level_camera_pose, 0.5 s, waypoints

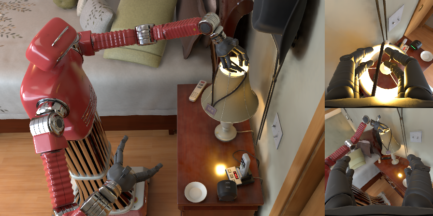R -144 945 593, 48 19 85, 76 40 -52, 126, tips 18 -74 147, 18 74 147, -18 74 147, -18 -74 147. L 267 1005 1064, 57 74 -36, -69 19 -70, 25, tips 18 20 147, 18 -21 147, -18 -21 147, -18 20 147. Camera 2263, -6 76 64, 100 7 0
R464736398548519585576540448126t500500500i500500500m500500500r500500500 L567751516557574464431519430025t500500500i500500500m500500500r500500500

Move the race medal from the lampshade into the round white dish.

L567751516557574464431519430008t500490500i500509500m500509500r500491500
